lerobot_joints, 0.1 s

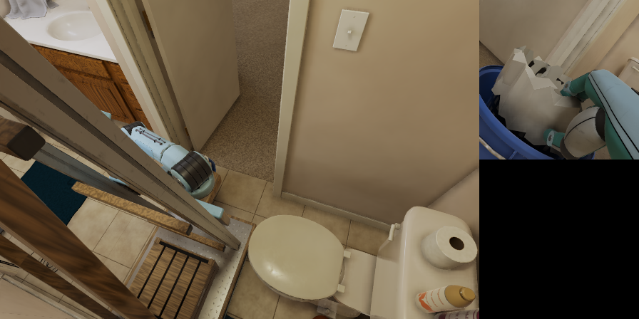R joints -69 97 18 76 122 -95 6, 470 278 296, 37 -52 -77, 41 -65 64, 18, tips 15 27 124, 23 63 124, 7 57 125, -10 43 56, -22 42 51. Torso joints 367. Camera -135 -476 1705, 49 25 -84, 37 -93 -6
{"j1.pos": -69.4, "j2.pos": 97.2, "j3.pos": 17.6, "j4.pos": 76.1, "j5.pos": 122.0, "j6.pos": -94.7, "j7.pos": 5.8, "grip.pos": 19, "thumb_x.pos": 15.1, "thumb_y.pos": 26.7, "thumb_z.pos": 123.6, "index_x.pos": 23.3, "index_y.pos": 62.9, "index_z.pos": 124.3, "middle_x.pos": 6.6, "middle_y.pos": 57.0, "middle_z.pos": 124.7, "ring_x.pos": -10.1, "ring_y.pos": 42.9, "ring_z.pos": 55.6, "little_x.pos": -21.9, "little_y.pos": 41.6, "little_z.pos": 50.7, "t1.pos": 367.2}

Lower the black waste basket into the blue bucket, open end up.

{"j1.pos": -69.8, "j2.pos": 97.8, "j3.pos": 17.2, "j4.pos": 75.2, "j5.pos": 122.3, "j6.pos": -95.0, "j7.pos": 5.4, "grip.pos": 3, "thumb_x.pos": 16.7, "thumb_y.pos": 50.4, "thumb_z.pos": 115.5, "index_x.pos": 22.7, "index_y.pos": 58.4, "index_z.pos": 123.3, "middle_x.pos": 5.3, "middle_y.pos": 43.6, "middle_z.pos": 117.2, "ring_x.pos": -10.7, "ring_y.pos": 42.4, "ring_z.pos": 56.2, "little_x.pos": -21.2, "little_y.pos": 40.8, "little_z.pos": 51.3, "t1.pos": 367.6}
